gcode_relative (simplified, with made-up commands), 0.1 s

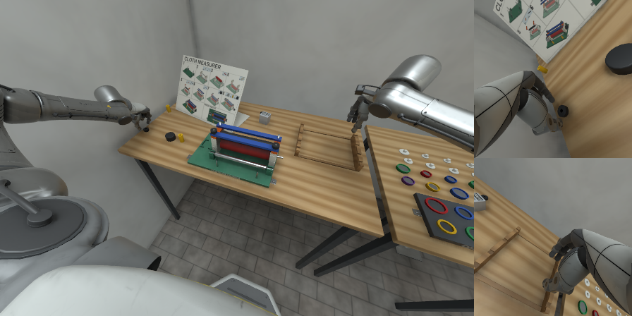R 758 -196 181, 0 0 -100, 100 0 0, 50, tips 13 18 134, 25 84 135, 6 84 135, -11 84 131. L 613 721 41, 0 29 -96, -100 1 0, 25, tips 14 -22 134, 16 -79 135, 7 -47 80, -11 -44 71. Base. Camera 130 30 542, 64 24 -73, 35 -94 0

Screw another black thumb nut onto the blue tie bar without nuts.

T2 G91 G1 X0.3 Y-0.1 Z-7.7 A0.0 B0.0 C0.0 S24.2
